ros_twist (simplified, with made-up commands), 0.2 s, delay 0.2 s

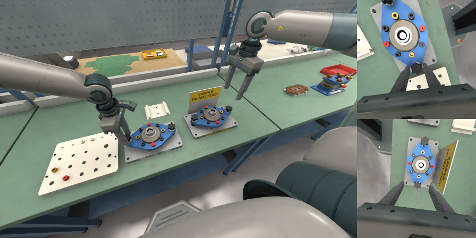R 500 -430 193, 0 0 -100, 100 0 0, 84. L 494 98 69, 1 0 -100, -97 23 -1, 45. Base. Camera 130 -28 530, 63 -22 -74, -33 -95 0

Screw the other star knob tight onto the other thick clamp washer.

right_twist: {linear: {x: 0.000, y: 0.000, z: 0.000}, angular: {x: 0.00, y: 0.00, z: 0.00}}
right_gripper: {position: 0.084}
left_twist: {linear: {x: 0.000, y: 0.000, z: 0.000}, angular: {x: 0.01, y: 0.01, z: -0.53}}
left_gripper: {position: 0.000}
cmd_vel: {linear: {x: 0.000, y: 0.000}, angular: {z: 0.00}}
